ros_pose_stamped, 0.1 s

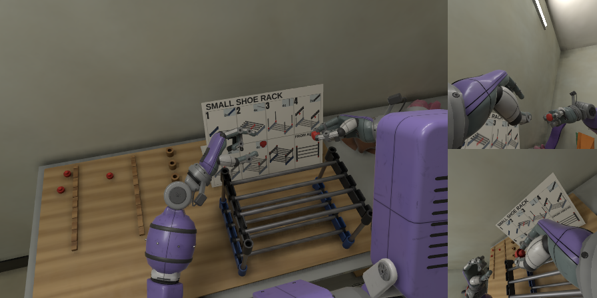R 497 -51 352, 0 97 -26, 85 -13 -50, 9, tips 15 30 124, 15 63 125, 7 45 63, -10 42 56. L 506 125 355, 0 -100 -9, -71 6 -71, 21, tips 15 -21 124, 15 -72 125, 6 -44 74, -10 -40 66. Base. Camera 18 352 982, 60 -19 -77, -26 -96 3
right_pose: {position: {x: 0.4972, y: -0.0515, z: 0.3517}, orientation: {x: -0.691, y: -0.390, z: -0.297, w: 0.531}}
right_gripper: {position: 0.0093}
right_thumb: {thumb_x: 0.0153, thumb_y: 0.0299, thumb_z: 0.1240}
right_index: {index_x: 0.0151, index_y: 0.0632, index_z: 0.1255}
right_middle: {middle_x: 0.0068, middle_y: 0.0451, middle_z: 0.0633}
right_ring: {ring_x: -0.0101, ring_y: 0.0422, ring_z: 0.0562}
left_pose: {position: {x: 0.5063, y: 0.1254, z: 0.3548}, orientation: {x: 0.283, y: -0.683, z: 0.623, w: 0.256}}
left_gripper: {position: 0.0215}
left_thumb: {thumb_x: 0.0149, thumb_y: -0.0213, thumb_z: 0.1242}
left_index: {index_x: 0.0151, index_y: -0.0719, index_z: 0.1255}
left_middle: {middle_x: 0.0064, middle_y: -0.0436, middle_z: 0.0743}
left_ring: {ring_x: -0.0101, ring_y: -0.0401, ring_z: 0.0656}
base: {forward: 0.0000, left: 0.0000, turn_left: 0.000}

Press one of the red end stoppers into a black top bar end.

right_pose: {position: {x: 0.5015, y: 0.0092, z: 0.3516}, orientation: {x: -0.663, y: -0.320, z: -0.296, w: 0.609}}
right_gripper: {position: 0.0000}
right_thumb: {thumb_x: 0.0160, thumb_y: 0.0412, thumb_z: 0.1212}
right_index: {index_x: 0.0173, index_y: 0.0524, index_z: 0.1225}
right_middle: {middle_x: 0.0068, middle_y: 0.0451, middle_z: 0.0632}
right_ring: {ring_x: -0.0101, ring_y: 0.0422, ring_z: 0.0561}
left_pose: {position: {x: 0.5062, y: 0.1254, z: 0.3544}, orientation: {x: 0.283, y: -0.683, z: 0.623, w: 0.256}}
left_gripper: {position: 0.0214}
left_thumb: {thumb_x: 0.0150, thumb_y: -0.0217, thumb_z: 0.1242}
left_index: {index_x: 0.0148, index_y: -0.0719, index_z: 0.1248}
left_middle: {middle_x: 0.0063, middle_y: -0.0437, middle_z: 0.0735}
left_ring: {ring_x: -0.0100, ring_y: -0.0398, ring_z: 0.0653}
